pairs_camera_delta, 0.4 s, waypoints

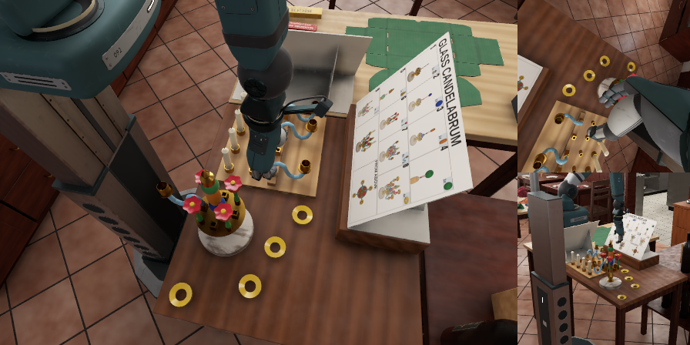R 36 -41 626, 29 -5 95, -41 90 18, 54, tips 15 13 125, 24 81 125, 7 81 125. Base. Camera 799, -5 -52 -86

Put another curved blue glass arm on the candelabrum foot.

position x=+28 y=-6 z=+36 rotation rx=-0.7 ry=-15.1 rz=-28.5 grip=+1 thumb thumb_x=+0 thumb_y=+0 thumb_z=+0 index index_x=+0 index_y=+0 index_z=+1 middle middle_x=+0 middle_y=+0 middle_z=+0 | base forward=+0 left=+0 turn_left=+0.0
